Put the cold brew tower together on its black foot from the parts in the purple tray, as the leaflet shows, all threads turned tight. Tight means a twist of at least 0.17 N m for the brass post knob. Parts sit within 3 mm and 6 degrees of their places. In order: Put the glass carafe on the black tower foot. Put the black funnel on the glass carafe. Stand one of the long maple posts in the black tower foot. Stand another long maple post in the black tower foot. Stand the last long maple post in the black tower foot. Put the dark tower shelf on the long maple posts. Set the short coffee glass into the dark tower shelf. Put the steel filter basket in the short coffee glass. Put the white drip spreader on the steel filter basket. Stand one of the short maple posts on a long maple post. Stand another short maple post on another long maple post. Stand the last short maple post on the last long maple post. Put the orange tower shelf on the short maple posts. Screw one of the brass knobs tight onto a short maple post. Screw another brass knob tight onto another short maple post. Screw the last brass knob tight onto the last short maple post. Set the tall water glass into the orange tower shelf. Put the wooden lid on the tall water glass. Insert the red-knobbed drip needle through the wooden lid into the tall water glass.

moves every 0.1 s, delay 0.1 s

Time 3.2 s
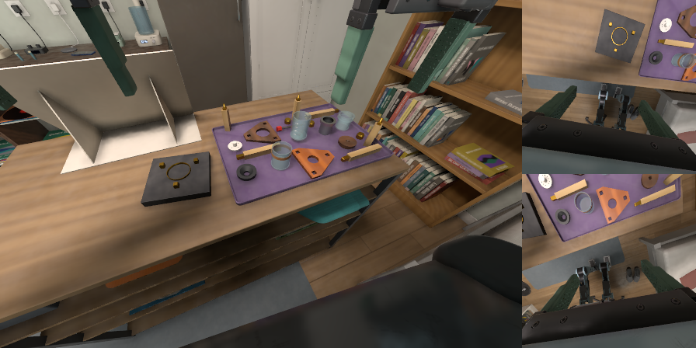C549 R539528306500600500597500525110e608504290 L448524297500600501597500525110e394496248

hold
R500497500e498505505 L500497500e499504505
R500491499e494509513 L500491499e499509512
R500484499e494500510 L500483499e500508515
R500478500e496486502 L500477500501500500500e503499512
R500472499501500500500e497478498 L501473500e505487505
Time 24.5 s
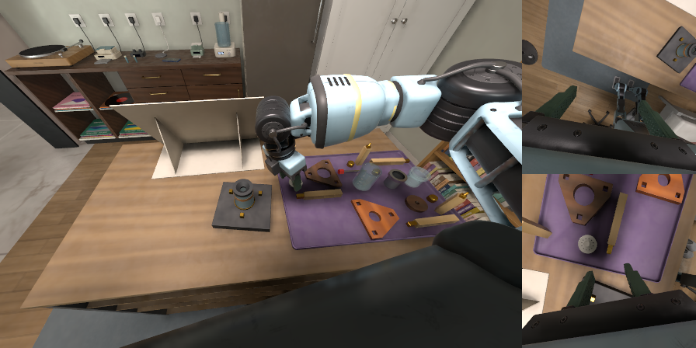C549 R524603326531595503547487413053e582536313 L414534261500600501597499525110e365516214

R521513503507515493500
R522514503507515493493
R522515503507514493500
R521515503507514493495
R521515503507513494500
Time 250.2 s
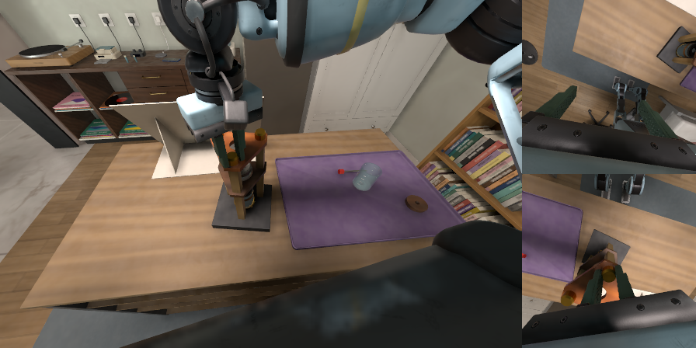C549 R486561308500600499407500462023e563500304 L414534261500600501597499525110e365516214

R500500500501554499500
R500500501501554500500
R500500501500554500500e497483488
R500500501500554500500
R500500501500553500500
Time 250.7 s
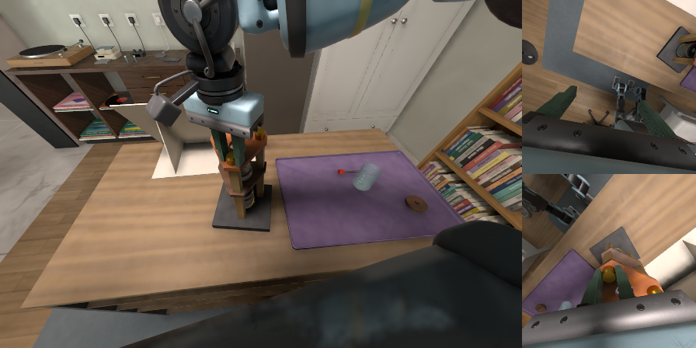C549 R486562308499600499420500559023e561492298 L414534261500600501597499525110e365516214

R500500501500554500500
R501499501501553500500
R501499501501536500500
R500499501500514500500
hold
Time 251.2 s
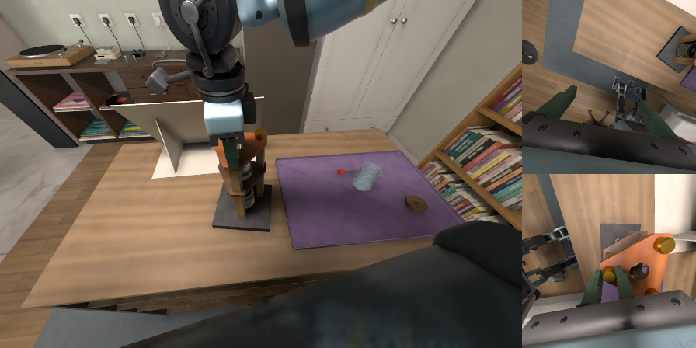C549 R486562308499600499489500599023e559486293 L414534261500600501597499525110e365516214

hold
R500500500501497500510
R500499500501491500500e502506506
R500500499500473499500e506518516
R500501499499456499500e508528523
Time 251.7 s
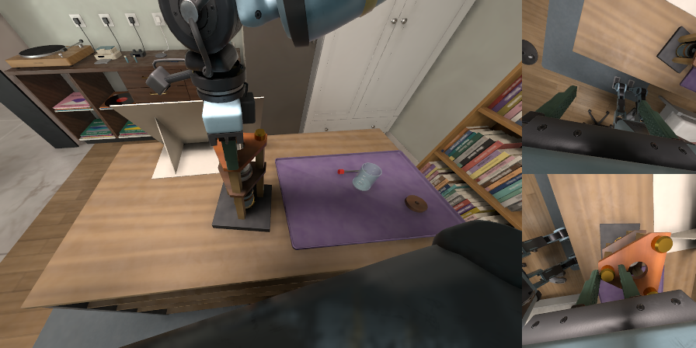C549 R486561308499600500479500598033e561490296 L414534261500600501597499525110e365516214

R500501500499448500500
R500500500500447500500
R500500499500446500500
R500500499500446500500
R500501500500446500500
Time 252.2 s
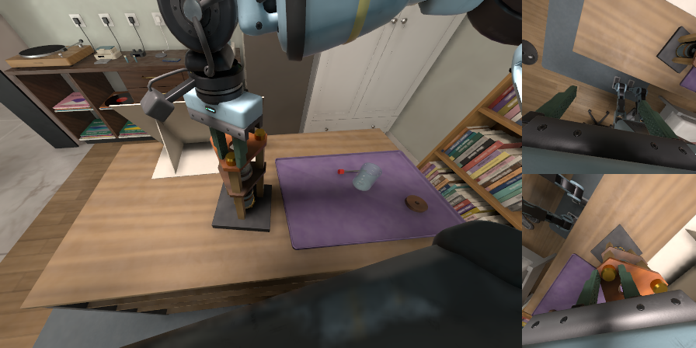C549 R486561308500600499407501536033e563501304 L414534261500600501597499525110e365516214

R500501500499446500500
R501500499499446500500
R501500500500446500500e500510505
R500500500500446500500
R500501500500446500500
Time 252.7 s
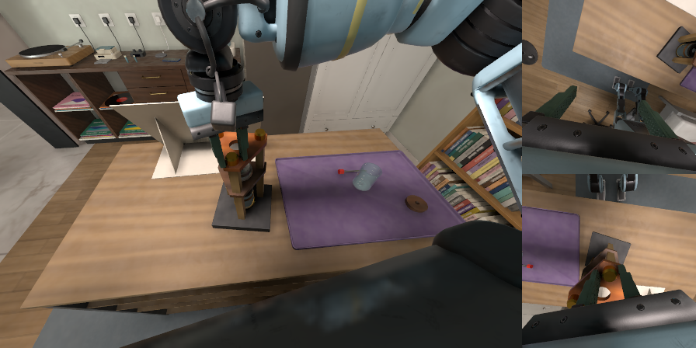C549 R487561308501600499421501439033e563508308 L414534261500600501597499525110e365516214

R500500500499448500500e500509504
R500500500499449500500e500505502
R500500500500448500500
R500501500500446500500
R499500500500446500500e499510504
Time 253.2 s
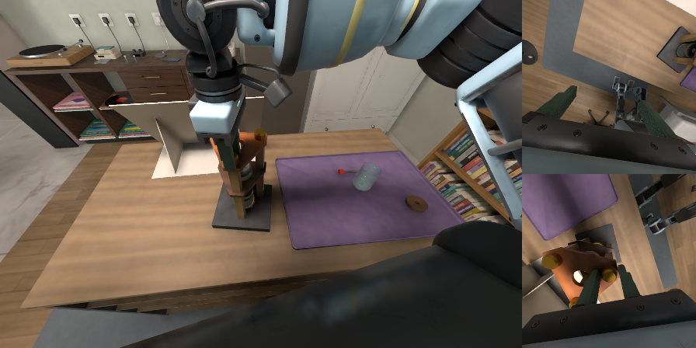C549 R487561308501600501508500400033e563513310 L414534261500600501597499525110e365516214

R500500500499446500500
R500500500499446500500
R500501500499446500500
R499500500500446500500e499507502
R499500500500446500500
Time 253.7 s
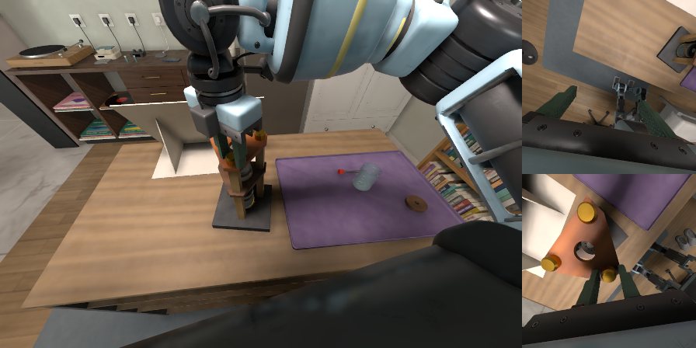C549 R486561308500600501589500455033e562519312 L414534261500600501597499525110e365516214

R499500500500446500500
R499500500499446500500
R500500500499446500500
R500500500500446500500e500508502
R500500499500446500500
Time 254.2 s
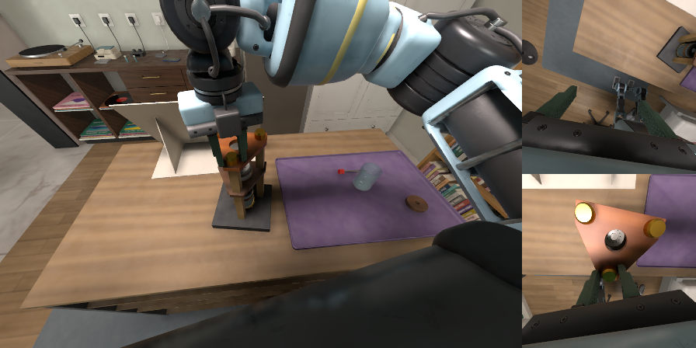C549 R486561308499600500586500552033e561524313 L414533261500600501597499525110e365516214

R499500499500448500483
R499501500500468500500e498501500
R500500501500495500500e504490498
R501500501500523500500e505483496
R501500500500543500500
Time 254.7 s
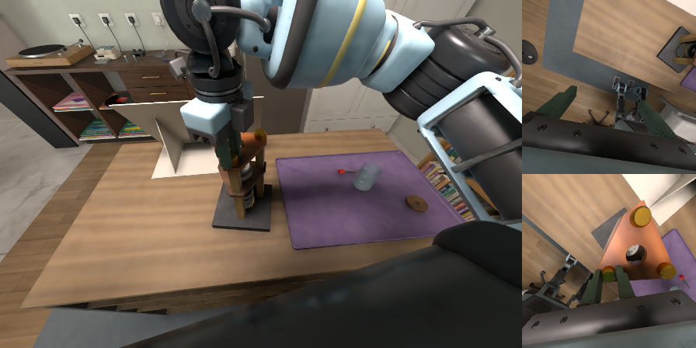C549 R486561308499600500549500587024e562523313 L414534261500600501597499525110e365516214

R501500500500552500492
R501500501501554499500e501489497
R501500501501554499500
R500500500501554500500
R501500500500554500500e501488496
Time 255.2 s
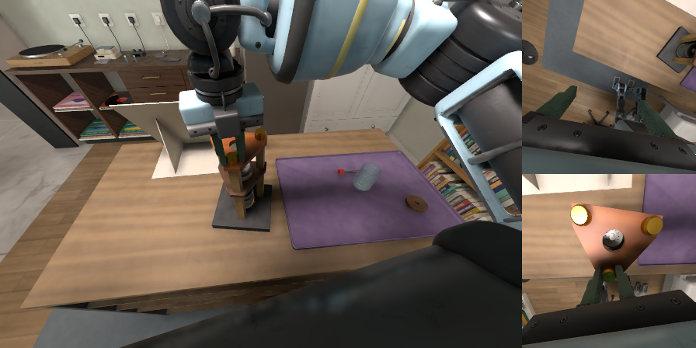C549 R486561309500600501600500508024e563518312 L414534261500600501597499525110e365516214

R501500500500554500500
R501500500500554499500
R501500500500554499500e499487495
R500500500501553499500
R500500499501553500500
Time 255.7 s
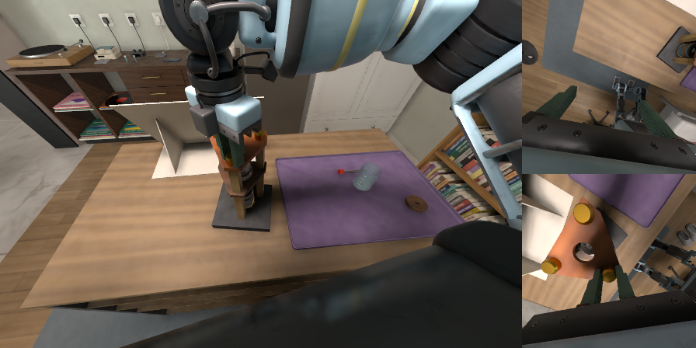C549 R486561308501600500560500420024e563511309 L414534261500600501597499525110e365516214

R500500500500553500500
R501500500500553500500
R500500500501554500500
R500500500501554500500
R500500500500554499500
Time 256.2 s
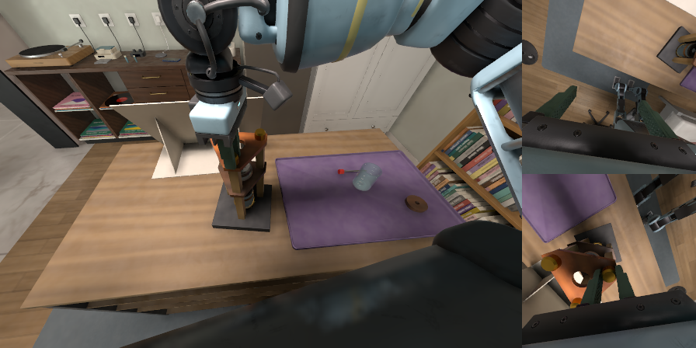C549 R486562308501600500465500406024e563506307 L414534261500600501597499525110e365516214

R500500500500554499500
R500500500501554500500e499484491
R500500501501555500500
R500500501501554500500
R500500501501554499500
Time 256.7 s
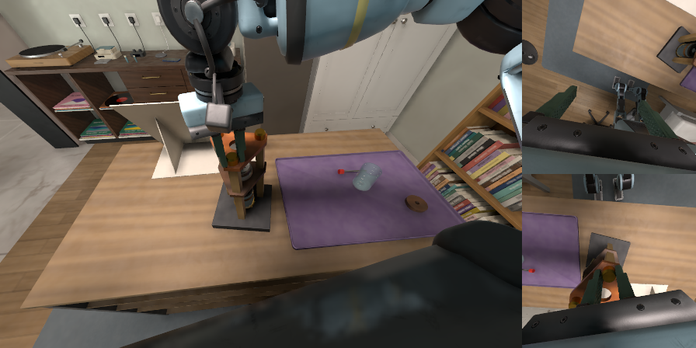C549 R486562308500600499402500482024e563498303 L414534261500600501597499525110e365516214

R500500501500554499500e497483488
R501500501500554500500
R501500501501554500500
R500499501501554499500
R500499501500554500500
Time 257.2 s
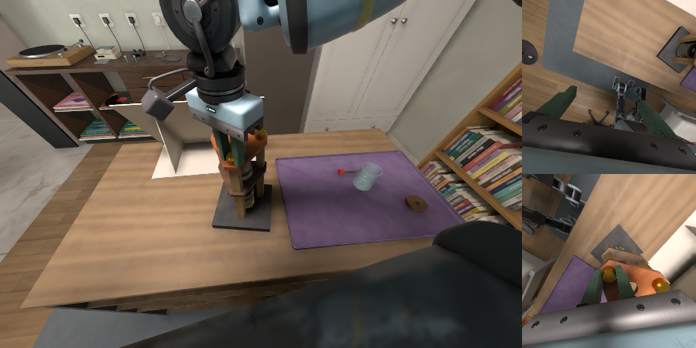C549 R486562308500600499441501580024e560490296 L414534261500600501597499525110e365516214

R500499501500552500500e493482484
R500499501500535500500
R500499500501515500500
R500500500
hold
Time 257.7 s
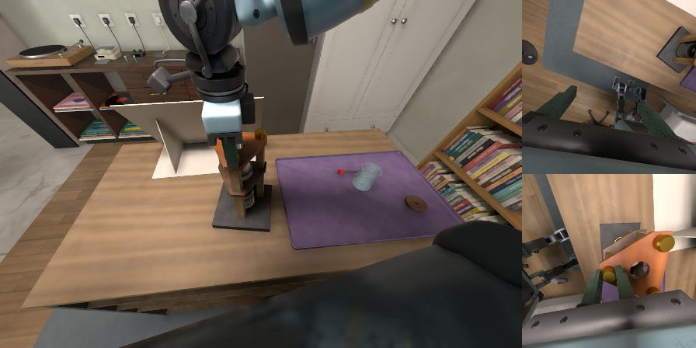C549 R486562308499600499489500599024e558485291 L414534261500600501597499525110e365516214

R500500501500499500510
R500499500500497500509
R500499500500494500500e504506506
R500500499500478500500e508519518
R500501499500458500500e510529525
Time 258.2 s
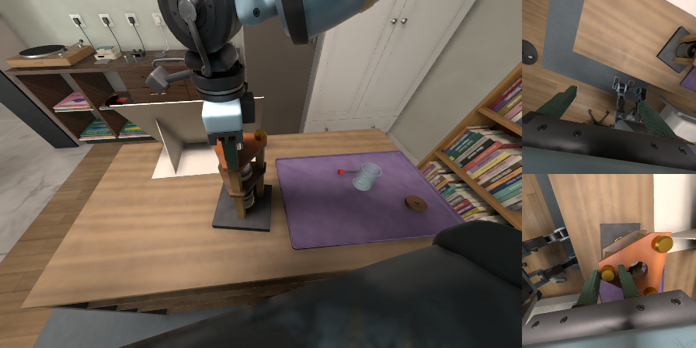C549 R486561308499600499473501596033e560489295 L414534261500600501597499525110e365516214

R500501500500448500500e509534526
R500500500500447500500
R500500500500446500500
R500500499500446500500
R500501499500446500500
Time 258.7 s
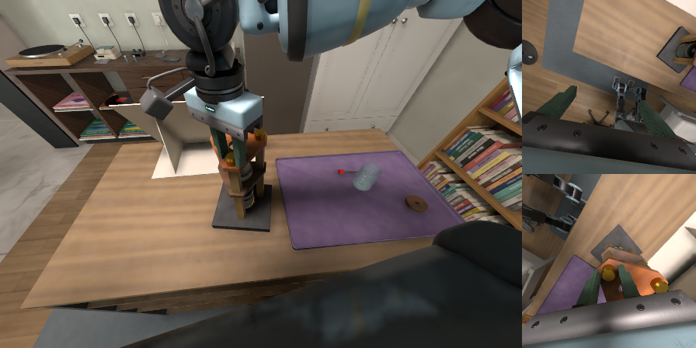C549 R486561308500600499408500539033e563502305 L414534261500600501597499525110e365516214

R500500500500446500500
R501500500500447500500
R501500500500446500500
R500501500500447499500
R500501500499447499500e498507503
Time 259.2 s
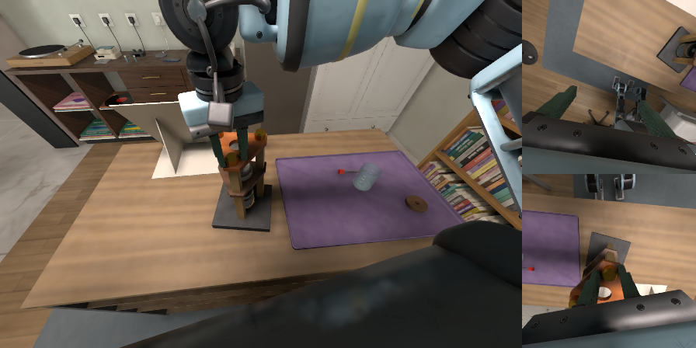C549 R486561308501600500418500442033e563510309 L414534261500600501597499525110e365516214

R500500500499448500500
R500500500500447500500e500507503
R500500500500446500500
R500500500499446500500
R500501500499447500500
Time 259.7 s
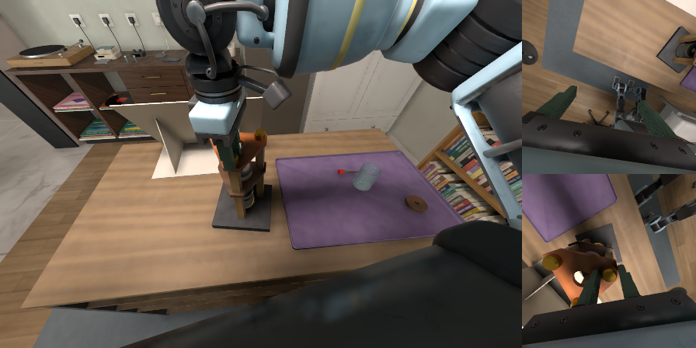C549 R486561308501600500505500400033e562515311 L414534261500600501597499525110e365516214

R499500500500446500500e500509503
R500500500500445500500
R500500500499446500500
R500500500499446500500
R499500500500446500500e499507502
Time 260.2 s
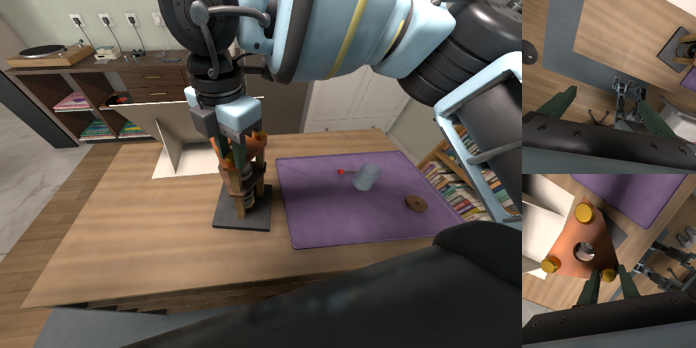C549 R487561308500600501587500451033e562521313 L414534261500600501597499525110e365516214

R499500500500446500500
R499500500499446500500
R499501500499446500500
R500500500500446500500
R500500500500446500500e501497499
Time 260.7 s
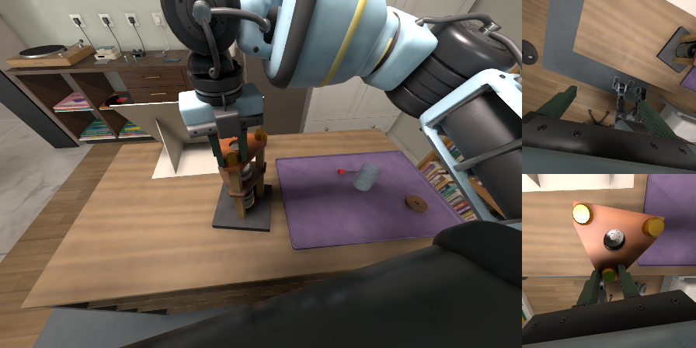C549 R486561308499600500587501549033e561526314 L414534261500600501597499525110e365516214

R500500499500447500483e501491498
R500499500500464500500
R500499500500489500500
R500501500500516500500
R500501500500538500500
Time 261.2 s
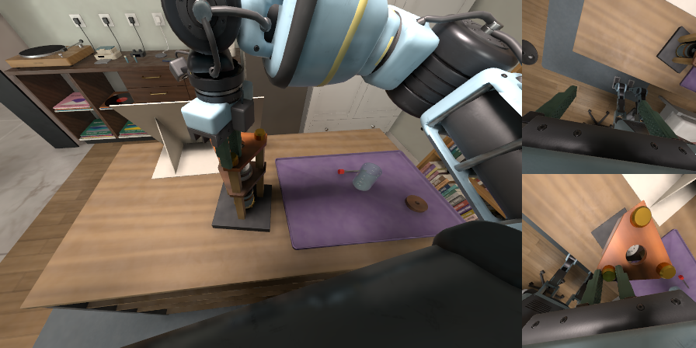C549 R486561308499600500546500589024e562524313 L414534261500600501597499525110e365516214

R500501500500549500500
R501501501501551500500e502488497
R501501501501551500500
R501501500500550499500
R501501500500551499500
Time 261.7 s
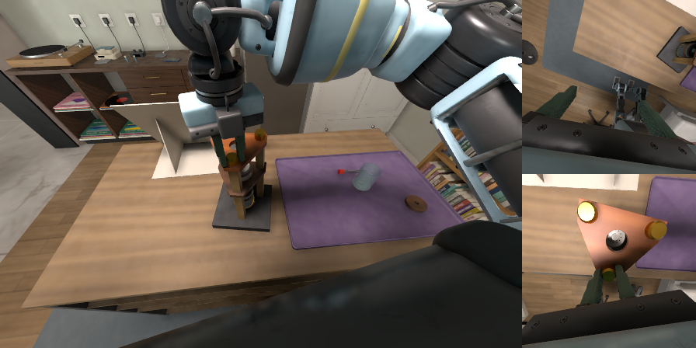C549 R486561309499600501598501518024e563519312 L414534261500600501597499525110e365516214

R501501500500551500500e501488496
R501501500500551500500
R501501500500551499500
R501501500500550499500
R501501500501551499500
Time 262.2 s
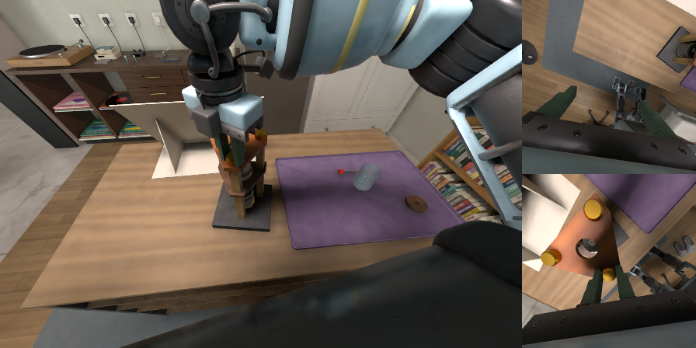C549 R486561308500600500572500430024e563514310 L414534261500600501597499525110e365516214

R501501500501551499500e500487495
R500501500500550500500
R500501500500551500500
R500501500500551500500e499487494
R500501500500551500500
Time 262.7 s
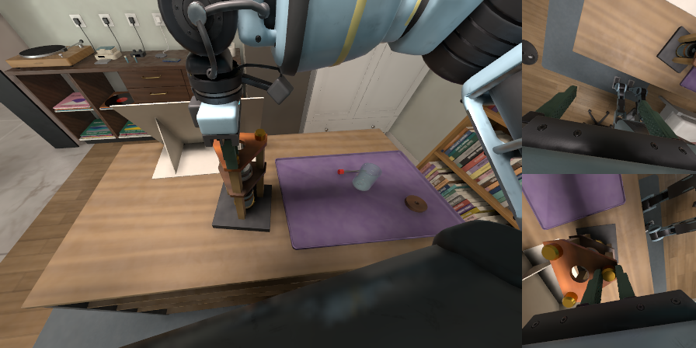C549 R486562308501600500484500401024e563507308 L414534261500600501597499525110e365516214

R500501500500551500500
R500501500500535500500
R501501501500515499500
hold
hold
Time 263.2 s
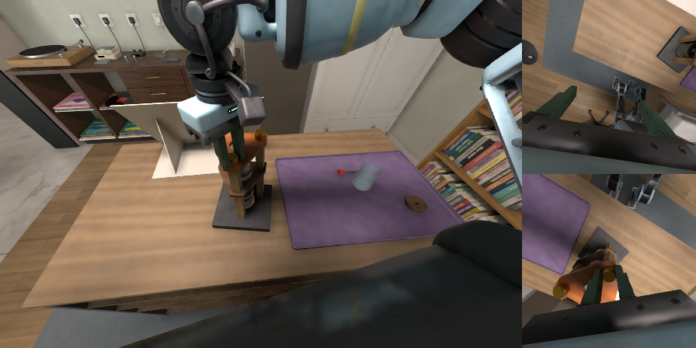C549 R486562308501600499430500428024e563504306 L414534261500600501597499525110e365516214

R500500501501507500500
R500500501501514500500
R500500500500511500500
R500500500500504500500
hold
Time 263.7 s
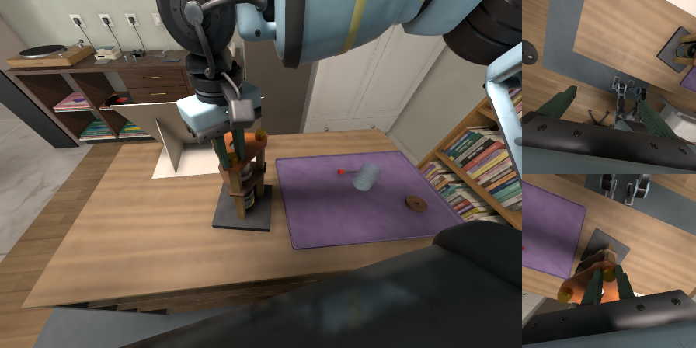C549 R486562308501600499421500438023e563503306 L414534261500600501597499525110e365516214

hold
R500500501500508500500e500495497
R500500501501515500500
R501500501501511500500
R501500500
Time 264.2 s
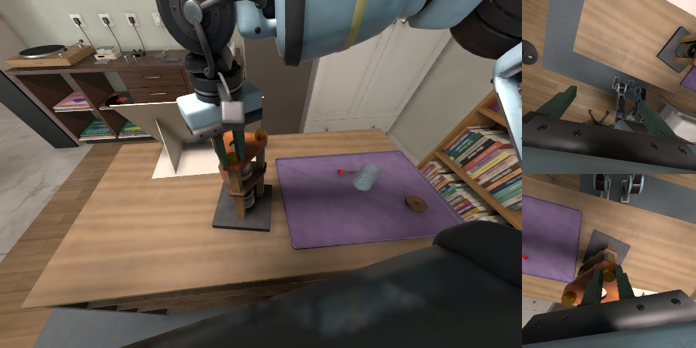C549 R486562308501600499414500449023e563501305 L414534261500600501597499525110e365516214

hold
hold
R500500500500497500500
R500500500500494500512
R500500501500495500500
hold
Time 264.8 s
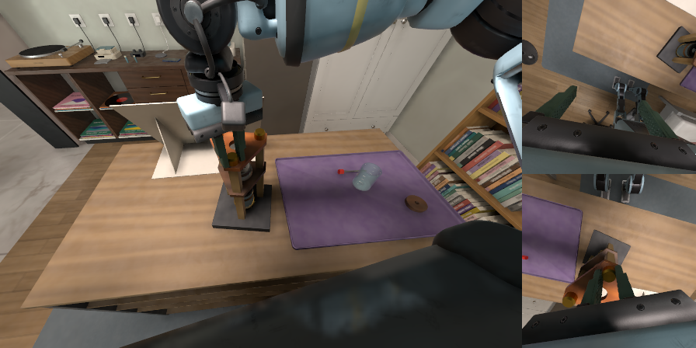C549 R486561308501600499417500445035e563502305 L414534261500600501597499525110e365516214

hold
hold
hold
R500490500
R502478500
R509470502
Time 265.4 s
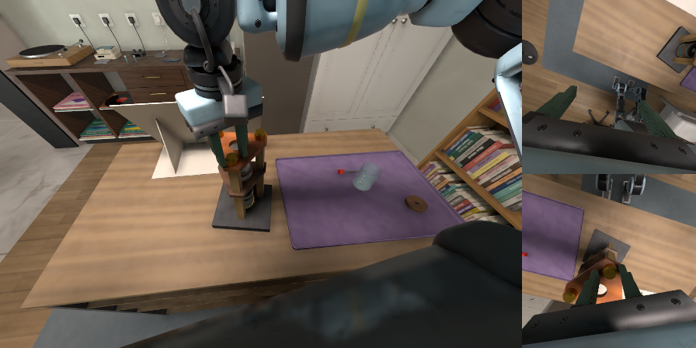C549 R487557308501600499417500444035e563500304 L414534261500600501597499525110e365516214

R520471506
R534486511
R545503514
R550512515499499500500e547510498
R551514515
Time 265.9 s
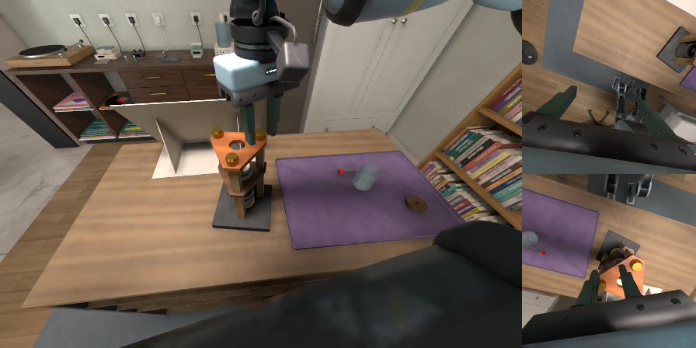C549 R506552314500600499418500443035e582501302 L414534261500600501597499525110e365516214

R550516514500499500500
R549518514
R547519515
R546521515500499500503e538519488
R546524514e536519486
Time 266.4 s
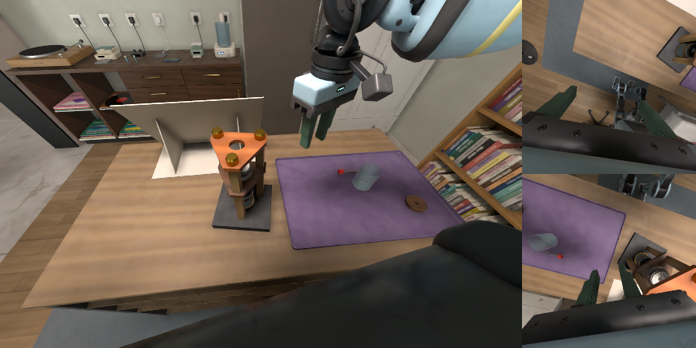C549 R535563323500600499418499442038e605511297 L414534261500600501597499525110e365516214

R546525514501499500509
R545526514
R545528515500500499507
R543528515500499499500
R543529514500499500508
